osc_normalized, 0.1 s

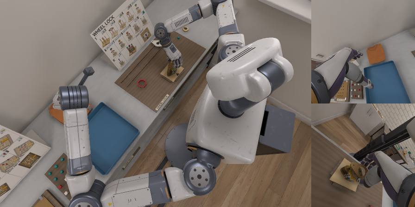R 332 -357 959, 2 11 -99, -97 26 1, 49, tips 15 15 124, 21 78 125, 4 79 125, -13 73 122, -28 75 109. L 586 145 1243, 0 0 -100, -100 0 0, 96, tips 15 12 123, 21 -106 124, 4 -106 125, -13 -107 122, -28 -104 102. Base. Camera 185 232 1880, 15 -30 -94, -93 -37 -3

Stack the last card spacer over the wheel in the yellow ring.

[-0.001, 0.001, -0.005, 0.000, 0.000, 0.000, 0.29, 0.000, 0.000, 0.000, 0.000, 0.000, 0.000, 0.000, 0.000, 0.000, 0.000, 0.000, 0.000, 0.000, 0.000, 0.000, 0.000, 0.000, 0.000, 0.000, 0.000, 0.000, -1.00, 0.000, 0.000, 0.000, 0.000, 0.000, 0.000, 0.000, 0.000, 0.000, 0.000, 0.000, 0.000, 0.000, 0.000, 0.000, 0.000, 0.000, 0.000]
